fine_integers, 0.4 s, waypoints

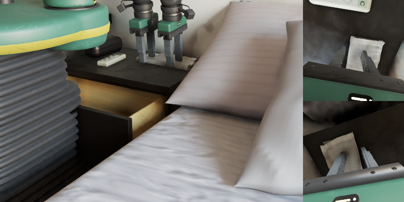R 501 -253 186, 12 -1 -99, -99 9 -12, 44. L 507 -143 186, 12 -1 -99, 99 -8 12, 44. Base. Camera -712 -856 570, 81 46 -37, 49 -87 -1
50123,-25306,18592,-20576,22593,-1298,4435,50662,-14288,18554,22441,20719,1254,4450,0,0,0

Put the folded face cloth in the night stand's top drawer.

50566,-25327,17238,-20578,22568,-1422,3432,51077,-14296,17220,22383,20661,1272,3450,3,0,0
